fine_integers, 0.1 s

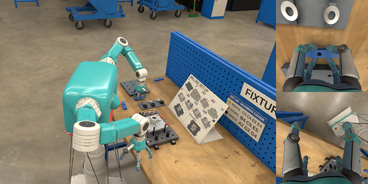R 289 -357 166, -1 0 -100, -17 98 0, 126, tips 0 -73 123, 72 0 123, 0 72 123, -72 0 123. L 276 408 14, 0 0 -100, -23 -97 0, 34, tips 0 23 122, 23 0 122, 0 -24 122, -24 0 123. Base. Camera 287 -1224 1079, -1 85 -53, 100 5 6
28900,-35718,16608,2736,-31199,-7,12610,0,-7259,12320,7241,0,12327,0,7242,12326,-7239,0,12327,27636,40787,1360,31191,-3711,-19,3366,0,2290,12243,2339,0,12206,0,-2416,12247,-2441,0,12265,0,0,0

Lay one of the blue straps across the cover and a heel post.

28903,-35732,16599,2736,-31202,-10,12610,0,-7253,12323,7235,0,12329,0,7235,12329,-7235,0,12329,27830,40459,3542,31206,-3575,-27,1905,0,730,11464,239,0,11208,0,-188,11170,-58,0,11103,-9,18,3
